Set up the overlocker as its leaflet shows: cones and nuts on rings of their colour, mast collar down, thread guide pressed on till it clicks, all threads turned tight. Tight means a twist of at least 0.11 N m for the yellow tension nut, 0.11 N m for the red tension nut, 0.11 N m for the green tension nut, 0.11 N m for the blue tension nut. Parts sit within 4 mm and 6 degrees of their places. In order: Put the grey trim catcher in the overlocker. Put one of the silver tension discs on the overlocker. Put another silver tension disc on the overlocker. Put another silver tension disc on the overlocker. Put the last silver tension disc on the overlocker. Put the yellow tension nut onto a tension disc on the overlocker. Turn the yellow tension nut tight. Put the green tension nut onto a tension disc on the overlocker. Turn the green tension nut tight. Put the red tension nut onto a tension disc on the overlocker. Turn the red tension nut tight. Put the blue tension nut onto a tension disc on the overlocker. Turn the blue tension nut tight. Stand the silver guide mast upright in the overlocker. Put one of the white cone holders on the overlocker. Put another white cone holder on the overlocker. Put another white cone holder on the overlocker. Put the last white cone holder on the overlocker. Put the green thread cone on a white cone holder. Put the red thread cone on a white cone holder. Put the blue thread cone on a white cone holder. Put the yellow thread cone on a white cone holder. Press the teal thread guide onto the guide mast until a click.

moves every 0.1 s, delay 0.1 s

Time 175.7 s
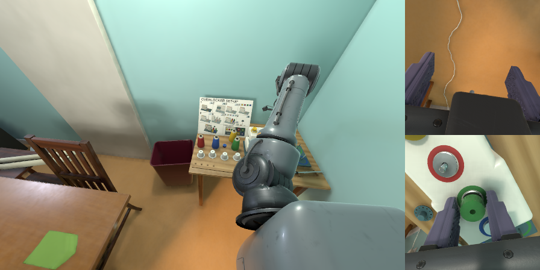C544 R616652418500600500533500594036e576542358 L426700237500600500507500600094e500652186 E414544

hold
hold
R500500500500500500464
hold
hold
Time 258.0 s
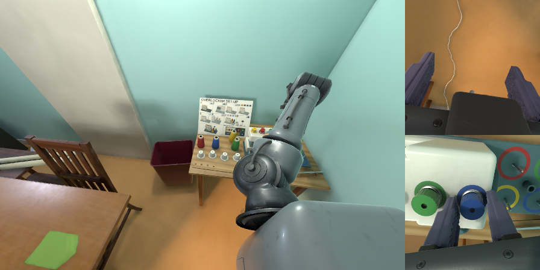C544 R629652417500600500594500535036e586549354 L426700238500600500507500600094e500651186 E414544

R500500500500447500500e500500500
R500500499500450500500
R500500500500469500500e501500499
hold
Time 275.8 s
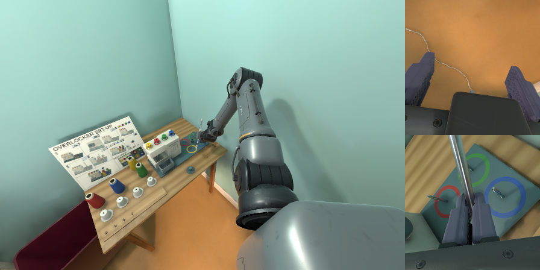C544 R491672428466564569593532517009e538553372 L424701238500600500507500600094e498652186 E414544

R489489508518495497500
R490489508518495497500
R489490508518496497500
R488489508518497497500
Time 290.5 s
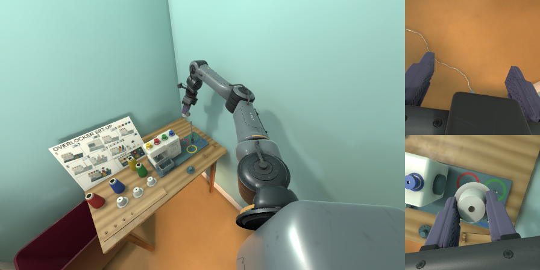C544 R474630444468594513540500592035e535571375 L424701238500600500507500600094e498652186 E414544

R514549519500502500500
R507553511
R502554505501500500500
R500554501
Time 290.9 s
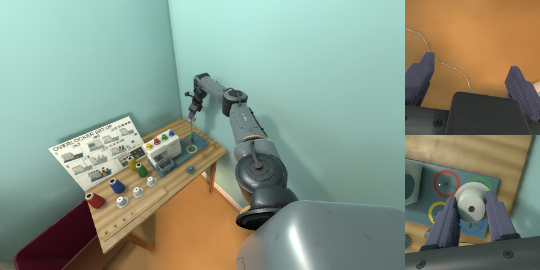C544 R480651451469594514542500591035e532575375 L423701238500600500507500600094e498652186 E414544

R499552499
R499541498
R499528498
R499515499
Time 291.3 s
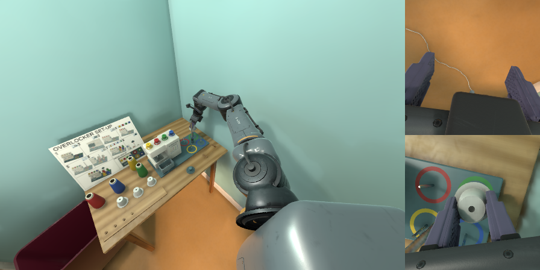C544 R480671451469594514541500591035e529580374 L423701238500600500507500600094e498652186 E414544

hold
hold
hold
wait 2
R499501500
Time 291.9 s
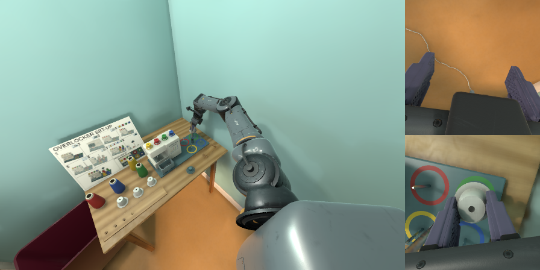C544 R480673451469594514542500591035e529581374 L424701238500600500507500600094e498652186 E414544

hold
R499500500
hold
hold
hold
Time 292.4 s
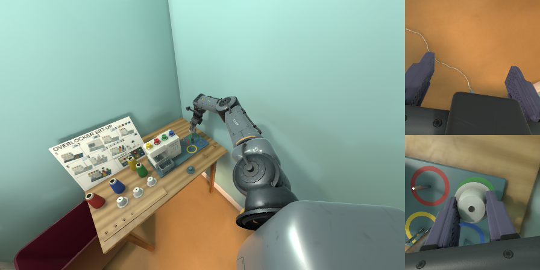C544 R479674451469594514542500591035e529581374 L424701238500600500507500600094e498652186 E414544

R500502499
R501504499
R501505500
R500505500
hold
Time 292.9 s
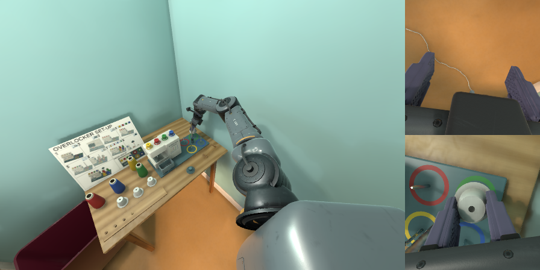C544 R480675451469594514541500591035e528582374 L424701238500600500507500600094e498652186 E414544

hold
hold
R500507500
R500515500
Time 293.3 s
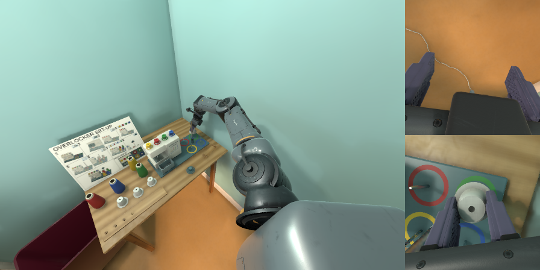C544 R480676451469594514542500591035e528583374 L424701238500600500507500600094e498652186 E414544

R500519500
R500520500
R500520500
R500519500
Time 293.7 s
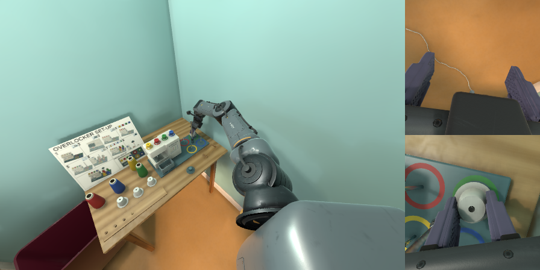C544 R480685451469594514541500591035e524588373 L424701238500600500507500600094e498652186 E414544

R500515500
R500510500500500500511
R500505500
hold
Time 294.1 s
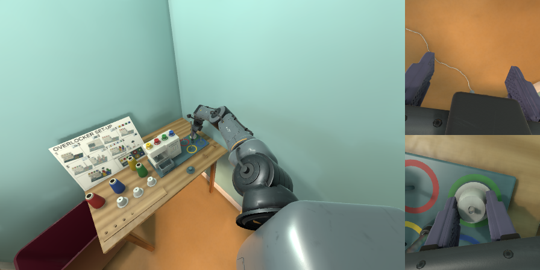C544 R480690451469594514541500591035e522593372 L424701238500600500507500600094e498652186 E414544

hold
hold
hold
hold
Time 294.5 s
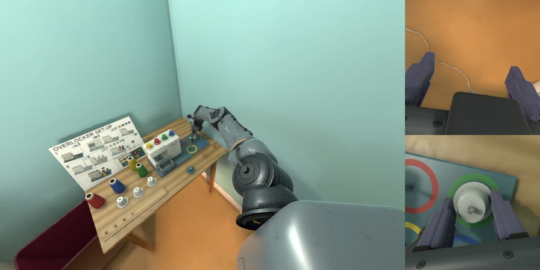C544 R480690451469594514541500591046e522593372 L424701238500600500507500600094e498652186 E414544

hold
R500487500
R500471500500500500504
R500457502500501501500
R500449501
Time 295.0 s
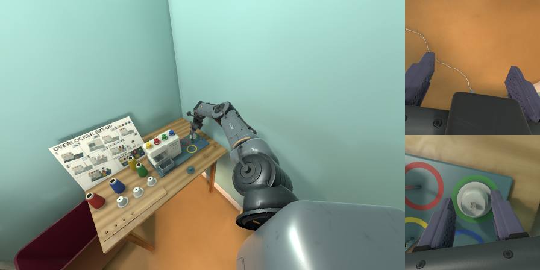C544 R479679451468594515542500591050e528584374 L424701238500600500507500600094e498652186 E414544

R500446500499501502500
R499445499499502503500
R498445497499503503500
R497446494499502503500
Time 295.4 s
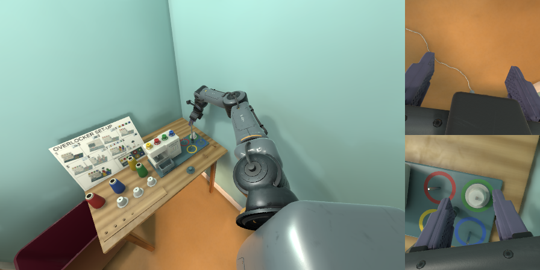C544 R479655451465593516545502589050e537573375 L424701238500600500507500600094e498652186 E414544

R493449486499502503500
R488455476499503503500
R482471464499503503500
R479488454499502502500
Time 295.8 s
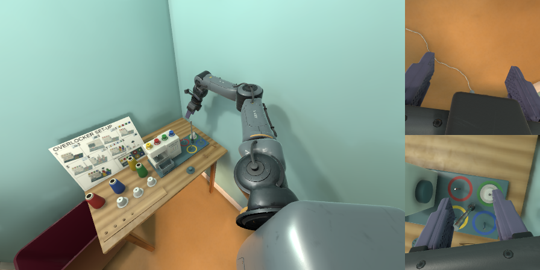C544 R474636441462591517548504587050e549566373 L424701238500600500507500600094e498652186 E414544

R477503450499502502500
R477511450498503502500
R478515451498503502500
R478516452498503501500
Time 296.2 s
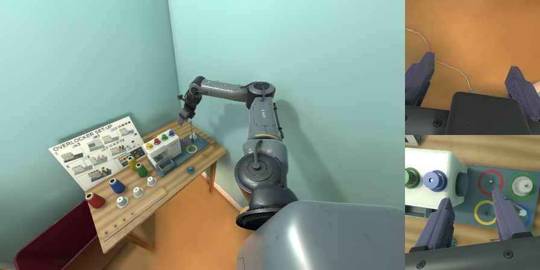C544 R464639419460590517552507585050e556564371 L424701238500600500507500600094e498652186 E414544

R478517451498503500500
R478516451497502500500
R478516452497502499500
R477517453497503498500
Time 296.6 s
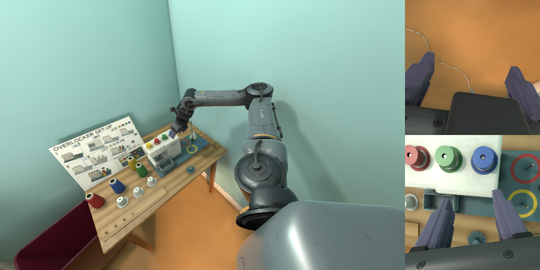C544 R455647397462591515556510583050e552566372 L424701238500600500507500600094e498652186 E414544

R474517454497503498500
R472517455497503497500
R470517456497503496500
R469517458497503496500
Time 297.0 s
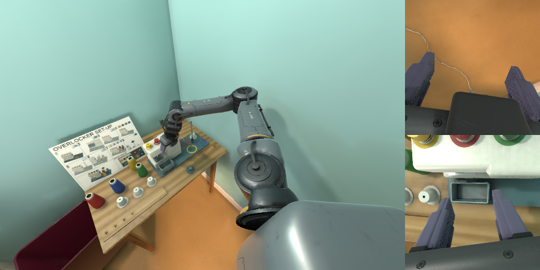C544 R442654377466593513560510579050e537572375 L424701238500600500507500600094e498652186 E414544

R467517460497503495500
R465517461497503494500
R463516462497503494500e443519489
R462516463497503494500e443517484
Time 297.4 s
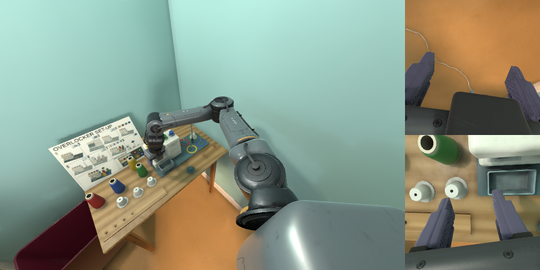C544 R427662360475596510565509576050e514582372 L424701238500600500507500600094e498652186 E414544

R462516465497503494500
R463517464496503493500e444512474
R462517464497503493500e443502469
R462516465497503493500e445500464
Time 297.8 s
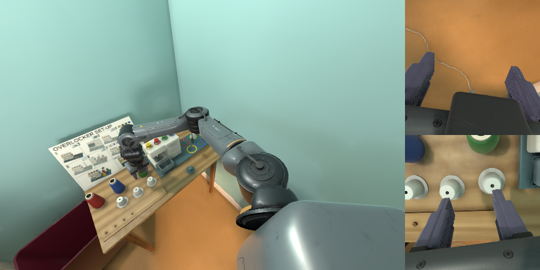C544 R410669344485599505569506572050e488586361 L424701238500600500507500600094e498652186 E414544

R462516466497503493500e446503457
R463517466498502493500
R465517467498502494500
R469519470498502495500e459504440
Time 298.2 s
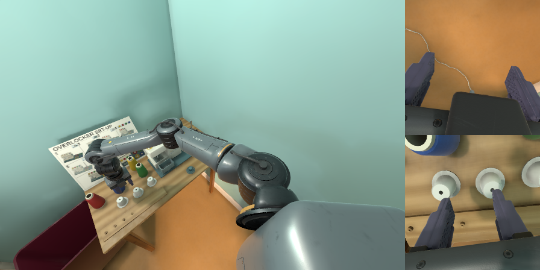C544 R394676329496600501572502570050e465589339 L423701238500600500507500600094e498652186 E414544

R478519479499502497500e469504448
R486517489499501499500
R495512497500501499500
hold
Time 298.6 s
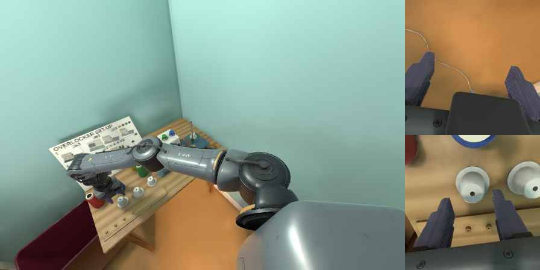C544 R387684323500600500573500568050e456591320 L424701238500600500507500600094e498652186 E414544

R499501501
hold
hold
hold
hold
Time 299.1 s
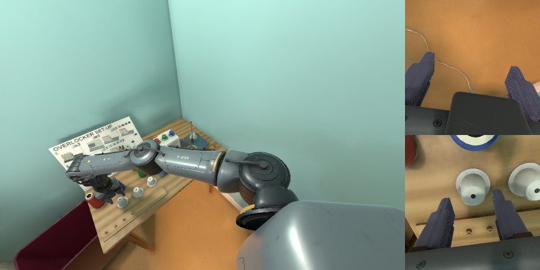C544 R387684323500600500573500568050e456591320 L424701238500600500507500600094e498652186 E414544

hold
R501500500
hold
hold
hold
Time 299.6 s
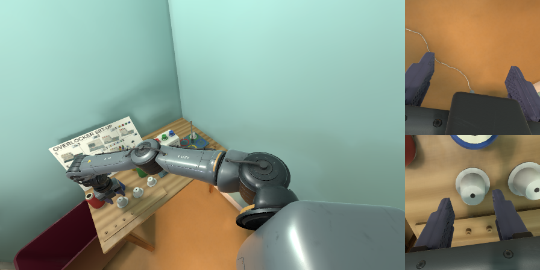C544 R387684323500600500573500568050e456591320 L424701238500600500507500600094e498652186 E414544

R500508500
R500516500
R501521499
R500521500
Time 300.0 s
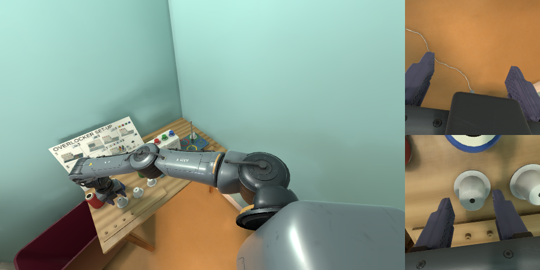C544 R387690323500600500573500568050e455595316 L424701238500600500507500600094e498652186 E414544

R500517500e497511481
R499511500
R499505500
hold
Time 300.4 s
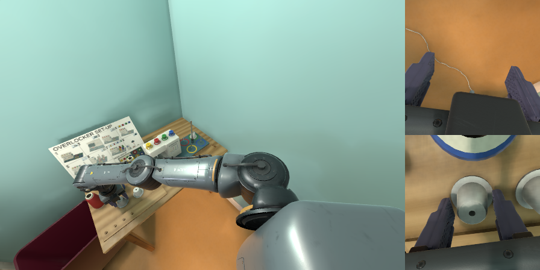C544 R387695323500600500573500568050e454598309 L424701238500600500507500600094e498652186 E414544

hold
R500500501500500500460
R500500500500500500460
R500500500500500500460
hold
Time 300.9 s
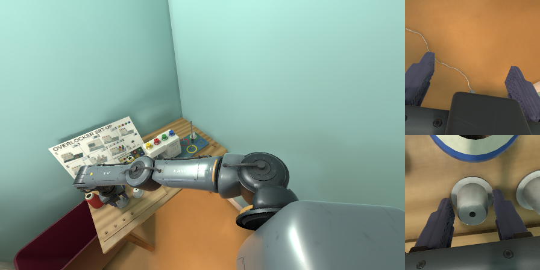C544 R387695323500600500573500568050e454598309 L424701238500600500507500600094e498652186 E414544

hold
R500500500500500500460
hold
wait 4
R500488500e503488523
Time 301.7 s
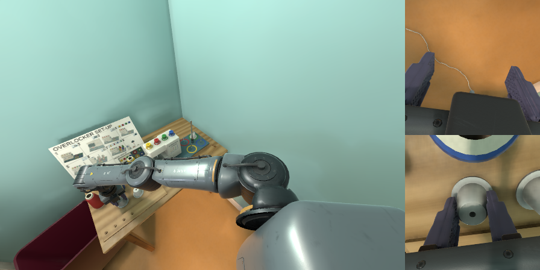C544 R387695323500600500573500568036e454598309 L424701238500600500507500600094e498652186 E414544

R501474501
R505461510500501500500
R510456517499502500500
R516456524499505500500e519466547
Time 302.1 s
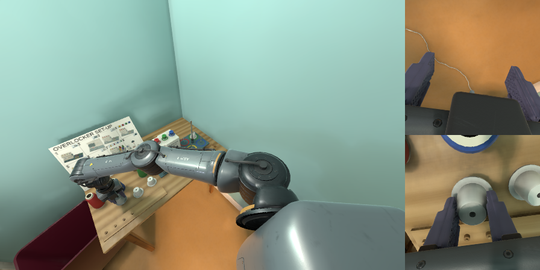C544 R389683325500600501574500567036e459588328 L423701238500600500507500600094e498652186 E414544

R521461529500507499500e520464541
R524465533500508499500e523464536
R524467534499509499500e523466531
R524468535499509500500e526471529
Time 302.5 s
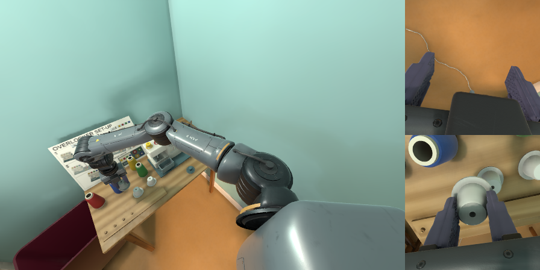C544 R398665338500600500581500559036e469571345 L424700238500600500507500600094e498651186 E414544

R525470536500509500500e527475526
R525470536500509499500e526478522
R525470537500510499500e525482519
R524470537500510500500e525482517
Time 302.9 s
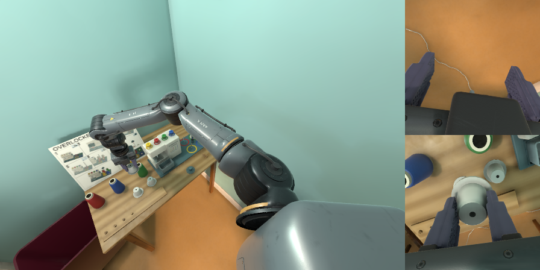C544 R409651354500600500588500547036e481562356 L424701238500600500507500600094e498652186 E414544

R525472538500510500500e526485516
R526474538500510499500e525490514
R527478540500510499500e524494513
R528482541500510500500e522495512
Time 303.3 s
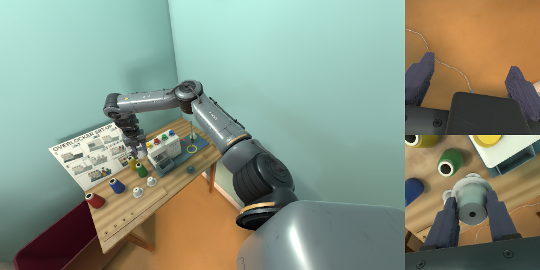C544 R420640371500600500595500532036e493558363 L424701238500600500507500600094e498652186 E414544

R529487543501510500500e521494510
R529491544501510500500e518495508
R529495543500510500500e516497507
R529500543500510500500e513500506
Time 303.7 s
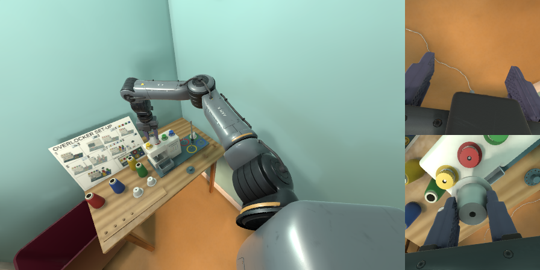C544 R433634390500600500598500517036e502555367 L424701238500600500507500600094e498652186 E414544

R530504544501510500500
R530506544501509500500
R529507544500508499500
R529511543500509499500
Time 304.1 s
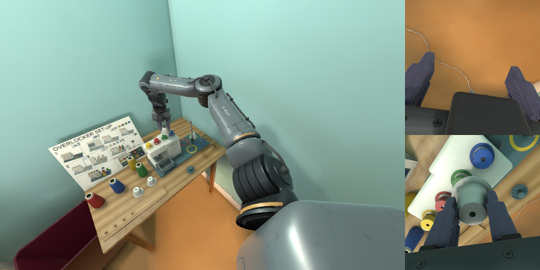C544 R446636410500600500600500503036e505558368 L424701238500600500507500600094e498652186 E414544

R527515542501509500500
R526524539501508500500
R523532534500507500500
R517540526
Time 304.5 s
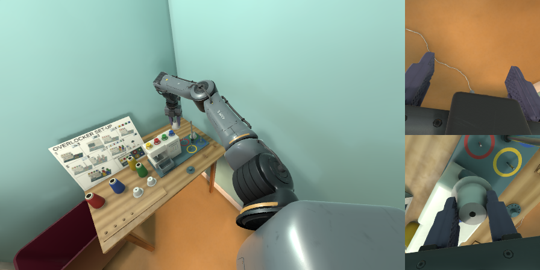C544 R458645427500600499599500490036e499566367 L424701238500600500507500600094e498652186 E414544

R511546519501501500500e485537494
R507549512e488540494
R503548506e495535495
R501539502e500525497
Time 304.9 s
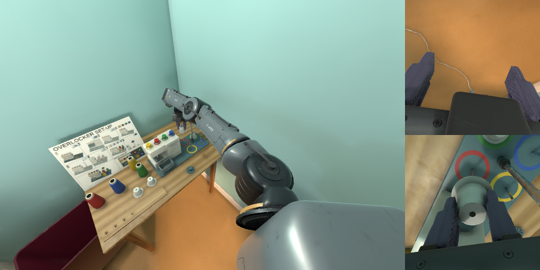C544 R463665435501600500599499488036e493583364 L424701238500600500507500600094e498652186 E414544

R499526500
R498513500
hold
hold
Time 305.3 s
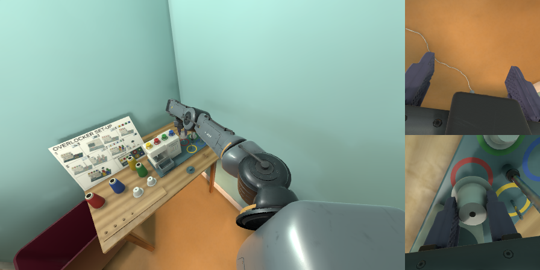C544 R463674435500600500599500488036e493587364 L424701238500600500507500600094e498652186 E414544

R500500500
hold
R500502500
R500503500
R500505500
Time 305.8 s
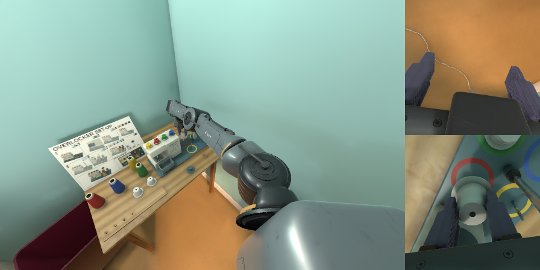C544 R463675435500600500599500488036e494588364 L424701238500600500507500600094e498652186 E414544

R500505500
R500504500
hold
hold
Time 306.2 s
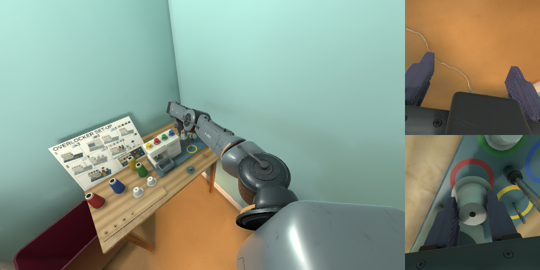C544 R463677435500600500599500488036e494589363 L424701238500600500507500600094e498652186 E414544

hold
R500507500
R500515500
R500519499
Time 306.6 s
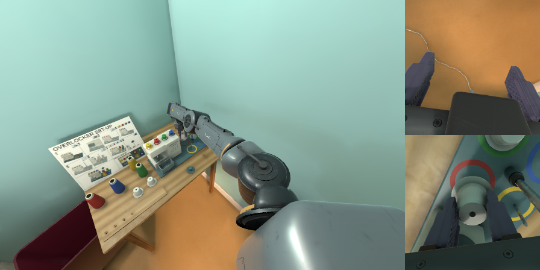C544 R463680435500600500599500488036e493591363 L424701238500600500507500600094e498652186 E414544

R500520500
R500520501
R500519501
R499515500
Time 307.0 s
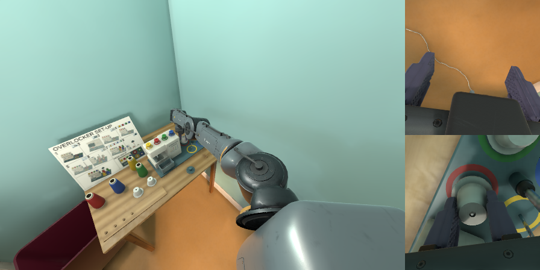C544 R463689435500600500599500488036e494598361 L424701238500600500507500600094e498652186 E414544

R499510501500500501510
R500505501
hold
hold
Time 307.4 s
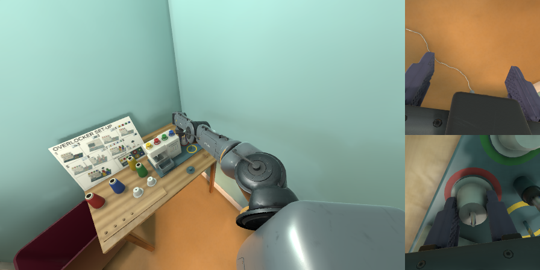C544 R463691435500600499599500488037e495601360 L424701238500600500507500600094e498652186 E414544

hold
R500500500
hold
hold
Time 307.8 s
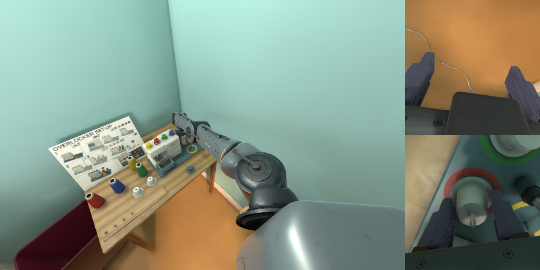C544 R463691435500600500599500488046e495601361 L424701238500600500507500600094e498652186 E414544

hold
R500487500
R500472500500500500504
R499459501
R499451500
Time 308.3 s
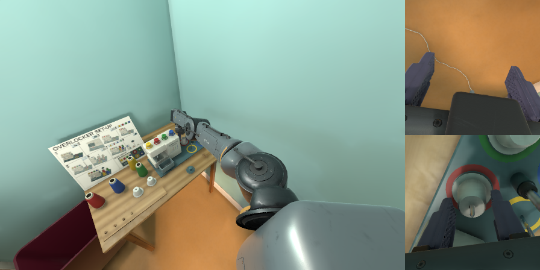C544 R463683435499600500599501488046e493592363 L423701238500600500507500600094e498652186 E414544

R499447496500500499500
R498447492
R495451487500499500500e515460511
R492455481501498500500e534458517
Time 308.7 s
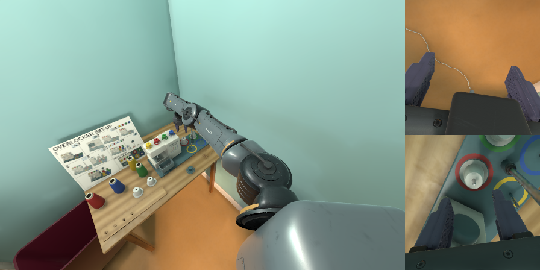C544 R462661433499600501599501487050e496576366 L423701238500600500507500600094e498652186 E414544

R489460474502497499500e543466517 Le500500500
R484466468503496500500e541479513
R480476461504495501500e531487508
R477482457505495501500e521488504
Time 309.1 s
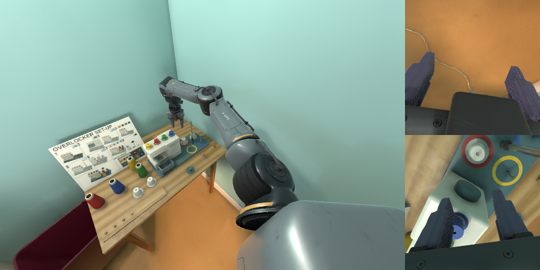C544 R456645421499600505600502493050e513566372 L424701238500600500507500600094e498652186 E414544

R476489454505494501500e512492502
R476495454505494500500e503496500
R475501453505494500500e495499499
R475505453505494501500
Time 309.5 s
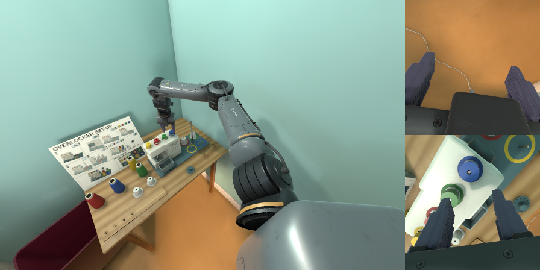C544 R445640401497599514600503502050e515563372 L424701238500600500507500600094e498652186 E414544

R476509454505494501500
R476513455506494500500
R476517456506494500500
R477521457505495500500
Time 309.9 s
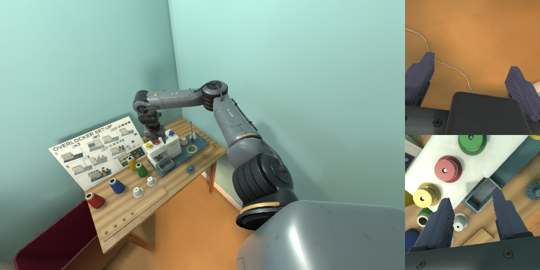C544 R434645381495597523599502511050e506562370 L424701238500600500507500600094e498652186 E414544

R479525460505495500500e467496486
R480529462505495500500e464498483
R482533465505495500500
R484539469504496500500
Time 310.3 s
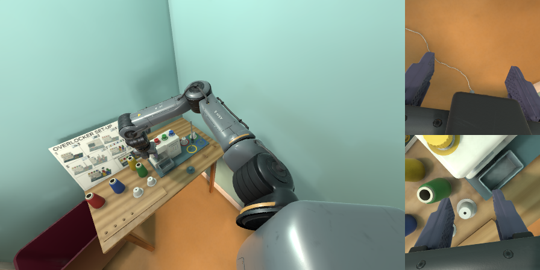C544 R425657363493595530598501519050e490562362 L424701238500600500507500600094e498652186 E414544

R487543475502497500500
R491545483
R495539491e488527493
R498529497e495524497 Le500500499
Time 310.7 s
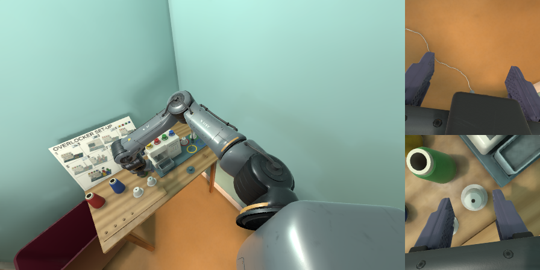C544 R420676354493594533597500522050e480572356 L423701238500600500507500600094e498652186 E414544

R500518500
hold
R500500500
hold
